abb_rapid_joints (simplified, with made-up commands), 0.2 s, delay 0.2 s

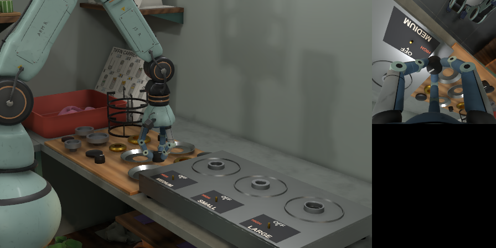R joints 28 19 122 7 32 -117, 336 -191 135, -1 1 -100, 14 99 1, 27, tips 0 -20 145, 18 12 145, -18 12 145. Torso joints 276. Base. Camera -824 -1141 673, 77 57 -29, 59 -80 1
MoveAbsJ [28.5,19.2,122.5,7.1,32.3,-116.6], v10, fine, tool0;
g_MoveTo 27.1;
Set_thumb [0.0,-20.5,144.6];
Set_index [18.5,12.1,145.3];
Set_middle [-18.4,12.1,145.3];
Set_torso [276.2];
Set_base [0.0,0.0,0.0];

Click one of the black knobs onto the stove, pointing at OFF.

MoveAbsJ [36.6,21.4,119.8,7.2,33.1,-140.2], v200, fine, tool0;
g_MoveTo 36.8;
Set_thumb [0.0,17.4,116.6];
Set_index [-26.3,-15.1,96.1];
Set_middle [26.3,-15.2,96.1];
